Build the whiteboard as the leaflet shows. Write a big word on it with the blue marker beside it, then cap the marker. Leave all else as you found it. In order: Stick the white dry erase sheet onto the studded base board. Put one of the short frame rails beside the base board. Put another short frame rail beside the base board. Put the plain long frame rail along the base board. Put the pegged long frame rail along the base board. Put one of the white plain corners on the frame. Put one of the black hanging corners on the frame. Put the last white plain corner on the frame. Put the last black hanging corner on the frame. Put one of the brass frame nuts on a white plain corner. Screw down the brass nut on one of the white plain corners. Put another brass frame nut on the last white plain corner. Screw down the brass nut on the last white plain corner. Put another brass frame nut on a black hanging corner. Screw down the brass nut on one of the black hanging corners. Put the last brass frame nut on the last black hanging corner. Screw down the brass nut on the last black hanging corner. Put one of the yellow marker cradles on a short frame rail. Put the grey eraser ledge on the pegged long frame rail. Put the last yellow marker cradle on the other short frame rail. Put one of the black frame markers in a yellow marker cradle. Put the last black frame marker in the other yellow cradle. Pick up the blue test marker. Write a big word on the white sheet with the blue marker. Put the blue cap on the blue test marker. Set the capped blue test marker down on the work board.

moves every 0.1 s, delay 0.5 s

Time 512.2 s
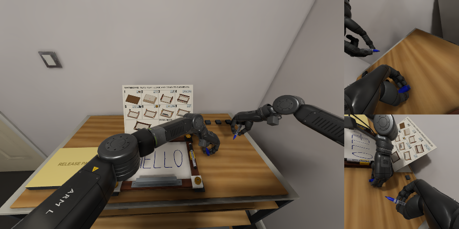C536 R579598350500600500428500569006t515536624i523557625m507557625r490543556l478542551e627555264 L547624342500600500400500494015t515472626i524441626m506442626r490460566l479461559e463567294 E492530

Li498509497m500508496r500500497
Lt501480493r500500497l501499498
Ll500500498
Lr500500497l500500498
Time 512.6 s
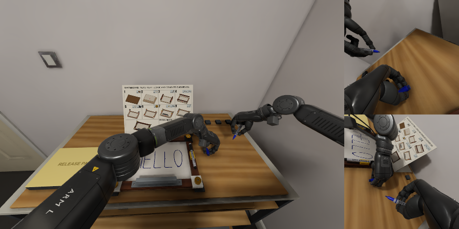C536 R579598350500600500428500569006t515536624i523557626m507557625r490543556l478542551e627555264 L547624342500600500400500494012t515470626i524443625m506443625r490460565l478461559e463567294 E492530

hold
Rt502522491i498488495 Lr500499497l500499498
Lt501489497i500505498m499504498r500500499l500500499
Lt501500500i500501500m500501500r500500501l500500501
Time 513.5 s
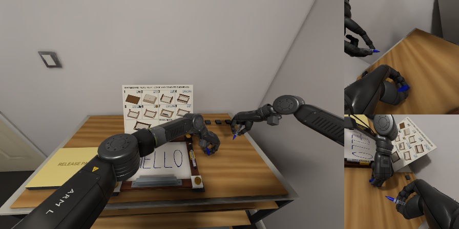C536 R579598350500600500428500569006t515536624i523557625m507557625r490543556l478542551e627555264 L547625342500600500400500494010t515468625i523443625m506444625r490460558l479460553e463567294 E492530

Ll500501504
Lt500508500i501494500
Lr500500502
Lt500505500m500499500r500500502l501500502
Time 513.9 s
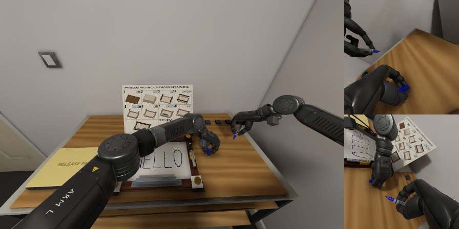C536 R579598350500600500428500569006t515536624i523557625m507557625r490543556l478542551e627555264 L547625342500600500400500494013t515470625i523441626m506441625r490460560l478460554e463567294 E492530

Lr500500502
L498498499r500500502
L498495499t500501500r500500502
L499490499t500495499i500503499m500502499
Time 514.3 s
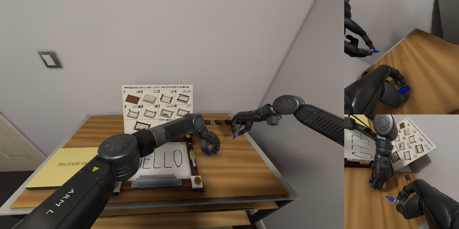C536 R579598350500600500428500569006t515536624i523557625m507557625r490543556l478542551e627555264 L547625341500600500400500494025t515474624i523433625m507434625r490460562l478461558e462567294 E492530

L499484498t501488498i499506499m500505499r500499499l500500498
L499483498t500498500i499500500m500499500r500500501l500500501
L499487499t500499500i500499500m499500500l500500501
L499492499t499504502i501496501m500497501l500500501
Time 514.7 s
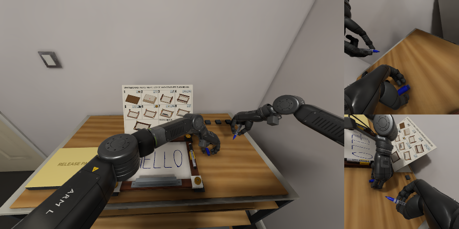C536 R579598350500600500428500569006t515536624i523557625m507557625r490543556l478542551e627555264 L547625342500600500400500494030t515478624i524433625m507433625r490460565l479461559e462567294 E492530

L499495498t500502501
L499496498i500499500
hold
hold
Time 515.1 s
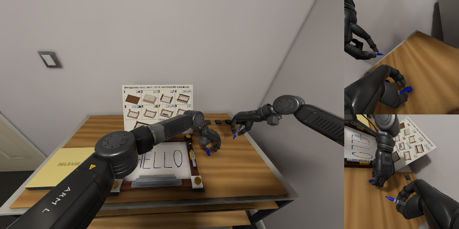C536 R579598350500600500428500569006t515536624i523557625m507557625r490543556l478542551e627555264 L547619341500600500400500494021t515471623i523436625m507435625r490460565l479461559e461564295 E492530

hold
L499500499
L499502499500501500500
L499505499
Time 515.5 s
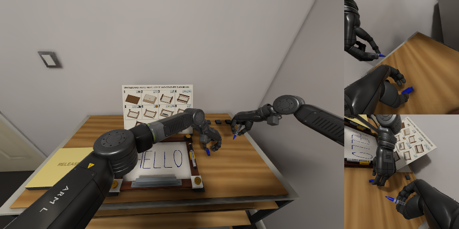C536 R579598350500600500428500569006t515536624i523557625m507557625r490543556l478542551e627555264 L547618341500600500400500494025t515474625i524433626m506433625r490460566l479461560e461563295 E492530

L499507499500502500500
L498509499500503500500
L499509498500503500500e507503498
L499509498500502500500e506503498
L499508499501502500500e507504497
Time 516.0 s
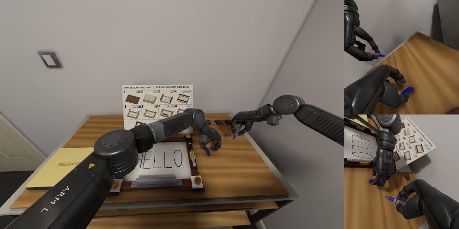C536 R579598350500600500428500569006t515536624i523557625m507557625r490543556l478542551e627555264 L547618341500600500400500495025t515474624i524433625m506433625r490460566l479461560e461564295 E492530

Ri499489496 L498505499
L498503499500501500500
hold
hold
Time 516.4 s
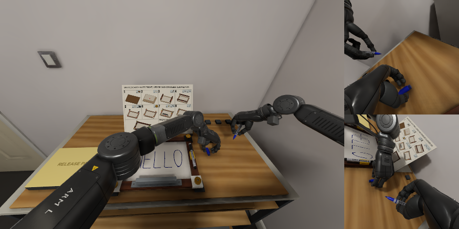C536 R579597350500600500428500569006t515536624i523557625m507557625r490543556l478542551e627554264 L546622341500600499400500498025t515474624i524433625m506433625r490460566l479461560e463565294 E492530

hold
Lt500497500i500502500m500503500
Lt500495500i500504500m500505500
Lm500505500
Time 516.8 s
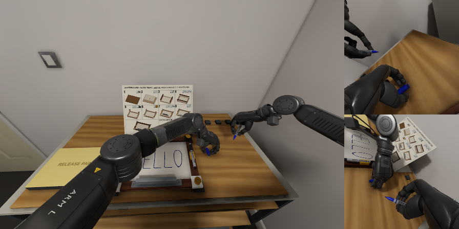C536 R579598350500600500428500569006t515536624i525557625m507557625r490543556l478542551e627555264 L546625342500600500400500500025t515473624i524433625m506433625r490460566l479461560e465567294 E492530

Lt499494500i500504500m500505500
Lt499494500i500504501m500505500
Lt499493500i500504501m500505500
Lt499492499i500505500m500506500
Lt499490499i500507500m500506500
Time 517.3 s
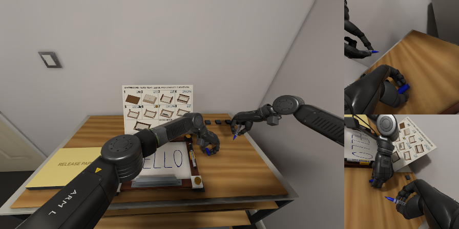C536 R579598350500600500428500569006t515536624i525557625m507557625r490543556l478542551e627555264 L546625342500600500400500500020t516472625i524436625m507437625r490460566l479461560e465567294 E492530

Lt499489499i500507500m500506500
Lt500491498i500503499m500502499
Lt500484495i499504497m499504497r500500498l500500498
Lt501477492i498507496m499507495r500500497l501500497
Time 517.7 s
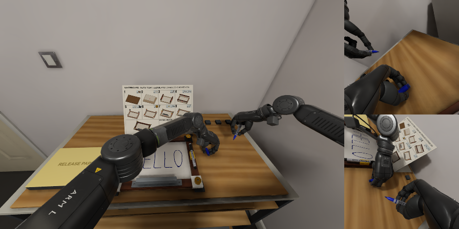C536 R579598350500600500428500569006t515536624i525557625m507557625r490543556l478542551e627555264 L546625342500600500400500500014t516471626i524441626m507443626r490460566l479461560e465567294 E492530

Lt501475491
Li498509497m499509496r500500497l501499497
Rt504523491i497490496 Lt501477492r500500497
Ll500500498
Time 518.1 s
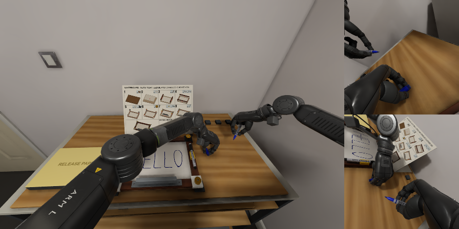C536 R579598350500600500428500569006t515536624i525557625m507557625r490543556l478542551e627555264 L546624342500600500400500500011t516471626i524444626m507445626r490460566l479461559e465567294 E492530

Lr500500497l500500498
hold
Lt501488497i499505498m500505498r500500499
Lt499500500i500501500m500501500r500500502l500500501
